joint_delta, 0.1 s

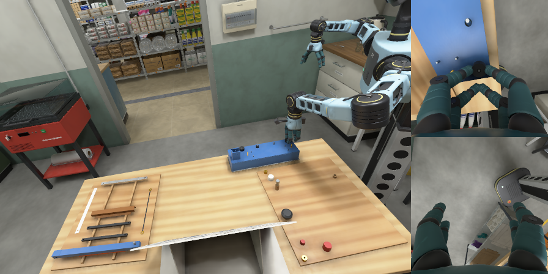R joints 114 87 -100 125 -81 101 69, 362 -341 239, 0 0 -100, -87 50 0, 112, tips 19 -66 131, 19 66 131, -19 66 131, -19 -66 131. L joints 91 73 -108 119 -98 75 -24, 399 292 79, 0 0 -100, 32 -95 0, 16, tips 20 15 130, 19 -17 130, -19 -4 130, -19 5 130. Torso joints 718. Base. Camera 361 1186 770, 41 -69 -60, -90 -41 -14

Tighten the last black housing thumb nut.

R500500500501500500501500i500500500 L511507491503501500411485t499473485i500539474m500536469r500464470 B500500500
